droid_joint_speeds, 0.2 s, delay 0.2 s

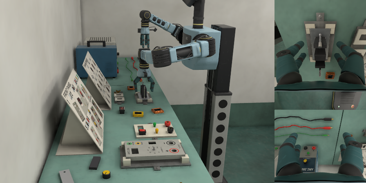R joints -64 78 90 118 98 -115 -72, 313 -455 266, 0 0 -100, 0 100 0, 112, tips 19 -66 131, 19 66 131, -19 66 131, -19 -66 131. L joints 83 25 -96 110 -99 83 85, 376 22 71, -1 -1 -100, 100 -2 -1, 82, tips 19 49 131, 19 -49 131, -19 -49 131, -19 49 131. Torso joints 729. Base. Camera 608 1778 635, -10 -94 -31, -99 11 1

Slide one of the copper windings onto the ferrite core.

[0.00, 0.00, 0.00, 0.00, 0.00, 0.00, 0.00, 0.00, 0.000, 0.000, 0.000, 0.000, 0.000, 0.000, 0.000, 0.000, 0.000, 0.000, 0.000, 0.000, 0.15, 0.05, 0.16, 0.09, 0.20, 0.16, 0.01, 0.25, 0.000, 0.000, 0.000, 0.000, 0.000, 0.000, 0.000, 0.000, 0.000, 0.000, 0.000, 0.000, 0.000, 0.000, 0.000, 0.00]
